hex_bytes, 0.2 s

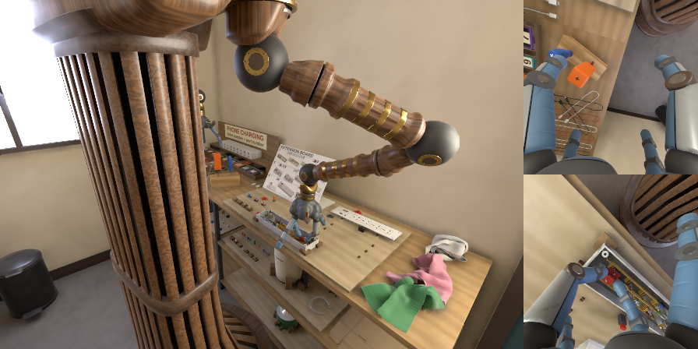R 175 627 856, -3 100 -1, -61 -1 79, 22, tips 0 -21 179, 138 0 164, 0 21 179, -137 0 165. L -360 385 1433, 0 100 0, 16 0 -99, 195, tips 0 110 179, 110 0 179, 0 -110 179, -110 0 179. Camera 677, 0 37 93, 100 0 0

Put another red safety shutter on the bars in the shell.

7FD7FB7AB800800800E2C80080080080D8007F18008008007AA8007B2800800800800800800000800800800800800800800800800800800800
